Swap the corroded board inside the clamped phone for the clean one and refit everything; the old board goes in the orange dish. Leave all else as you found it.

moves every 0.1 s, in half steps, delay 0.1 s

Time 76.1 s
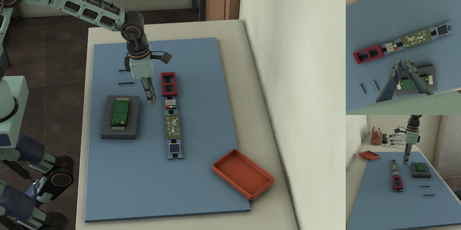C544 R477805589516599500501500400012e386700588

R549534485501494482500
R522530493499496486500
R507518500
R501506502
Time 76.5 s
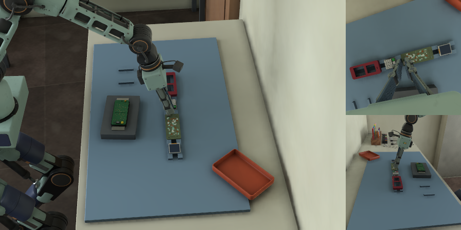C544 R489812585528596501505500400012e392703585

hold
hold
R498504501e498502491
R497510500502500499500e500502490
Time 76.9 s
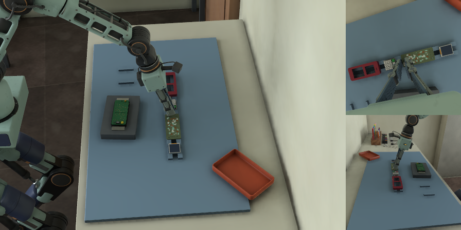C544 R489813586529596501505500400012e392703585

R499512498
R500508500
R500506500
R500504500
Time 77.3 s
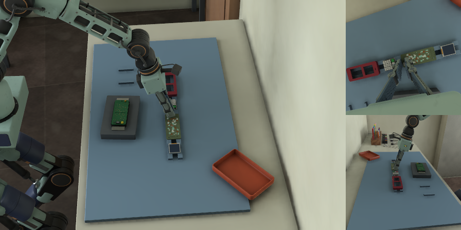C544 R489815585529596502505500400012e392704584

R500504500
hold
hold
R500500500500500500495
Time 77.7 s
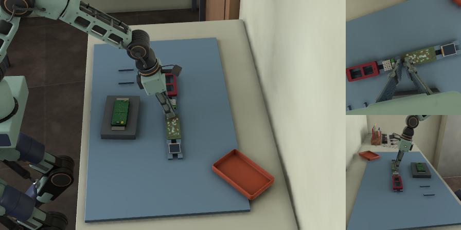C544 R489815585529596502505500400012e393704584

hold
hold
hold
hold
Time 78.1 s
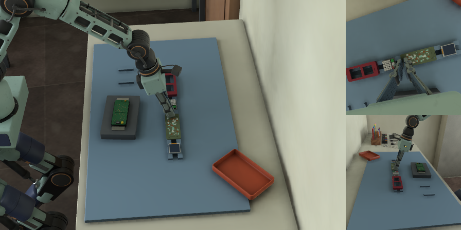C544 R489815585529596502505500400006e393704584

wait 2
R500498500
hold
R500498500
R500498500
hold
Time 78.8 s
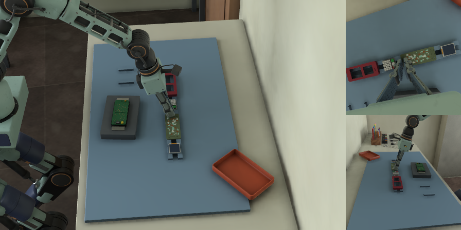C544 R489815585529596502505500400006e392704584

R500498500
R500496500
hold
hold
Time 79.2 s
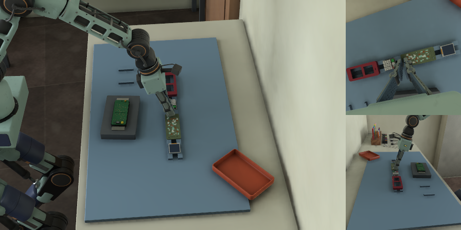C544 R489814585529596502505500400006e392704584

hold
R500496500
R500490500
R500484500
R500480500
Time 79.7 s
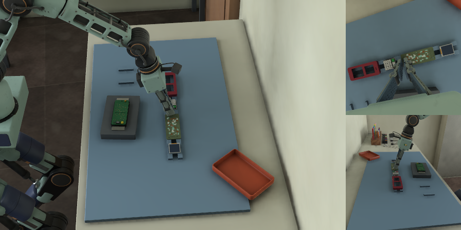C544 R489813585529596502505500400006e392703584

R491476502
R478472507500502500500
R455474514500504500500
R436478521498506501500
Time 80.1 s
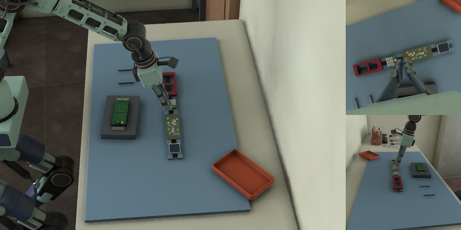C544 R485807586530595501504500400006e388701585

R421484525498506501500
R412490526500504500500
R409496526501504502500
R411500525501506502500
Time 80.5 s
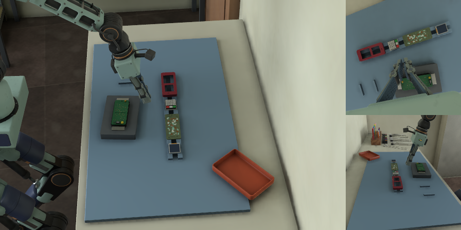C544 R468804592530595500500500400006e373695590

R421506525501506502500
R433512521500506503500
R451516515
R470514510
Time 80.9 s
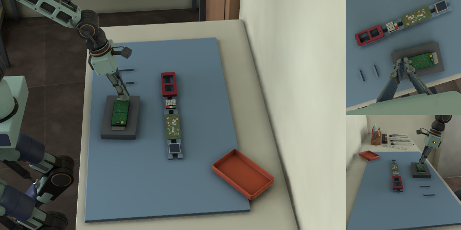C544 R451806597530595498495500400006e358691594

R485510504501502502500
R496504501
hold
hold
R500504497492500489500
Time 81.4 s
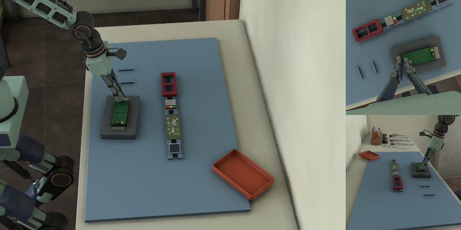C544 R449808598529596499494500400006e356691595

R499508498487500480500
R497506502491500484500
R498506501
R503504500
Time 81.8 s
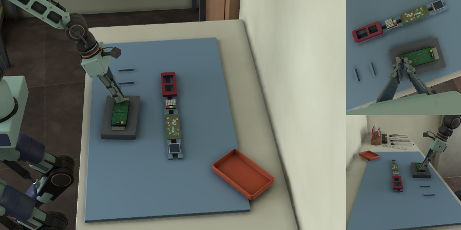C544 R448809598538592493494495400006e352691596

R500504500
hold
hold
R497502502
R494502505
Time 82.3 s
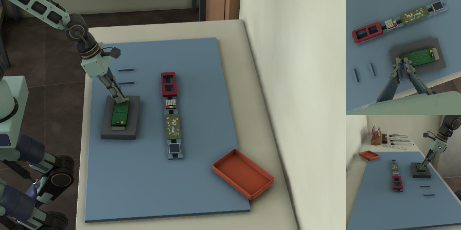C544 R449809598539592492494494400006e353691596

hold
R498502501
hold
hold
R503502498507500512500
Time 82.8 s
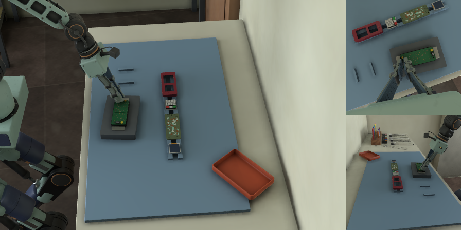C544 R448810598539592492494494400006e352691596

R505502496513500520500
R504502499509500516500
R503500500504500505506
R500500500
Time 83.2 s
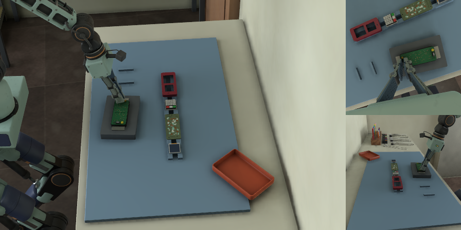C544 R448810598529596498494500400006e357691595

hold
hold
hold
R500494500
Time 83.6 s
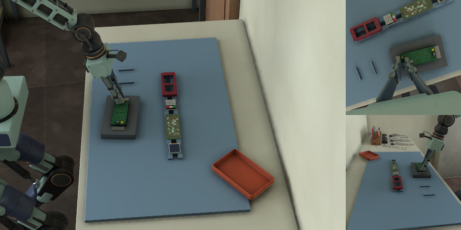C544 R448810598529596498494500400012e357691595

R500490500500500503500
R496492495500500517500
R494500489503500533500
R496502488503500540500
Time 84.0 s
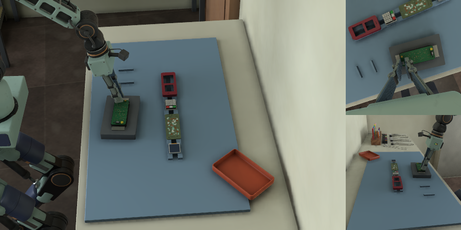C544 R448808597521598498494500400012e358691595

R494504489502500536500
R495508494500500520500
R499510498
R498508501500500500500
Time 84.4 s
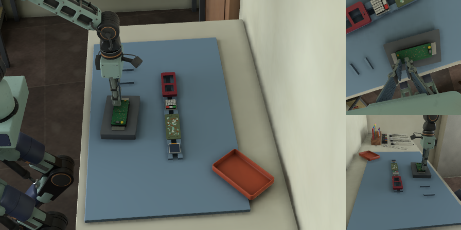C544 R447810595500600500494500400012e371694591

R501510502
R500510500
hold
hold
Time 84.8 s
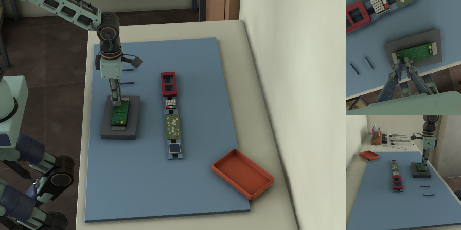C544 R447810595500600500494500400012e372694591

R500506500
R500502500
R500494500
R502486499500498500500
R510480490500492500500
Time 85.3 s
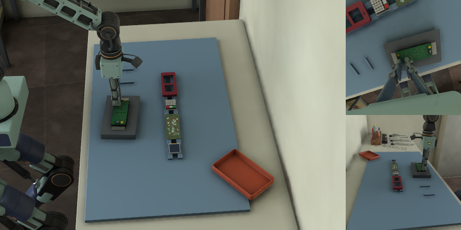C544 R447809595500600500494500400012e372694591

R522480479498482501500
R535484463500466503500
R547488452501454504529
R555492443499446506500
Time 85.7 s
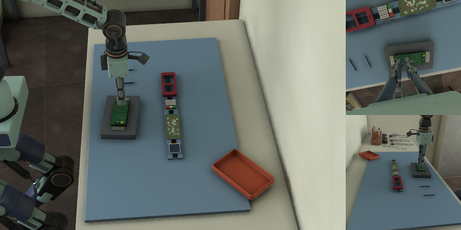C544 R452805589498600500513500401012e374695590

R558496441498442504500
R560498440498440504500
R560500437497438502500
R561504439497440502500
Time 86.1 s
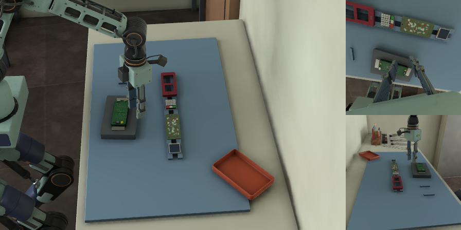C544 R465804576495600498554501416041e386700583

R560504440497440502500e548536461
R560506440496440501500e544538462
R560510437496440501500
R560514440496440501500
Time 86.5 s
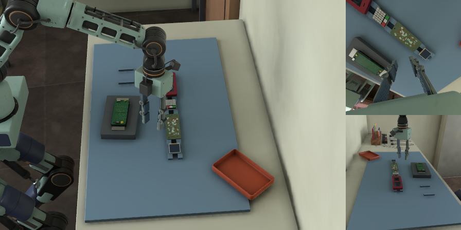C544 R478805563495600493586501449041e397709575

R558518444494442499500
R548520451494444499500
R540524460494448499500
R525524474496462498500
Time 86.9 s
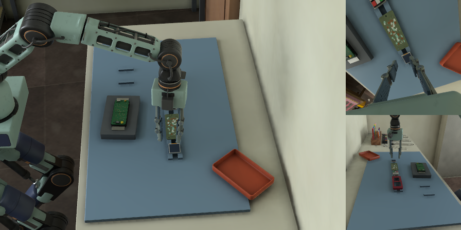C544 R490809551498599488599501489041e406718568

R515522486498476497500
R506514495498488497500
hold
hold
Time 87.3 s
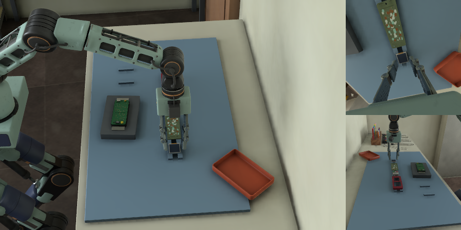C544 R493813548501599486600500505041e408721566

hold
R498504501
R498508501
R500510500
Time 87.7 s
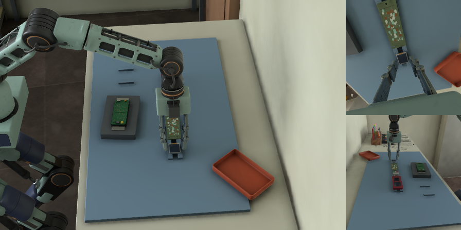C544 R492813548501599486600500505041e407721566

R500508500
R500506500
R500504500
R500504500
